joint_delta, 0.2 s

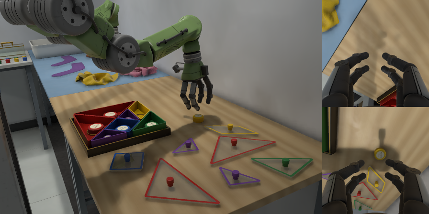R joints -21 9 27 64 132 120 137, 538 -54 80, 9 -9 -99, 93 36 5, 48, tips 18 -32 146, 18 32 146, -18 31 146, -18 -32 146. L joints 38 -12 60 58 130 134 -138, 412 454 134, 0 0 -100, 63 -78 0, 30, tips 18 23 146, 18 -23 146, -18 -23 147, -18 23 147. Torso joints 803. Base. Camera 2 -852 444, 41 84 -36, 89 -45 -5

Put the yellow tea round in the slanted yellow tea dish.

R540597417413598433567501i500499500m500500500r500500500 L502497502501499501498501t500500500i500500500m500500500r500500500 B500500500
